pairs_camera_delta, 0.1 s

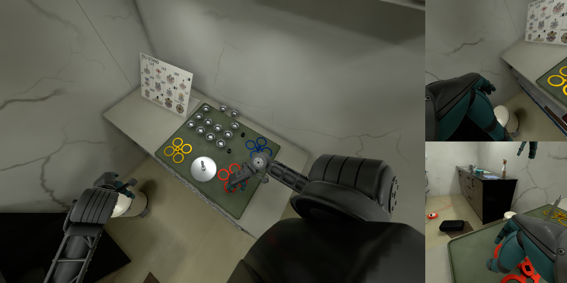R 121 259 741, 3 80 60, -100 6 -3, 23, tips 15 21 124, 15 73 125, 6 44 75, -10 40 66. L -346 172 548, 0 45 89, 76 57 -29, 96, tips 15 12 123, 21 -106 124, 4 -106 125, -13 -107 122. Base. Camera 1673, 0 -45 -89

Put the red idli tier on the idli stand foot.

R: position x=-2 y=-14 z=+7 rotation rx=+0.7 ry=+0.0 rz=+0.0 grip=+1 thumb thumb_x=+0 thumb_y=+0 thumb_z=+0 index index_x=+0 index_y=+0 index_z=+0 middle middle_x=+0 middle_y=+0 middle_z=+0 ring ring_x=+0 ring_y=+0 ring_z=+1 | L: position x=+0 y=+0 z=+0 | base forward=+0 left=+0 turn_left=+0.0
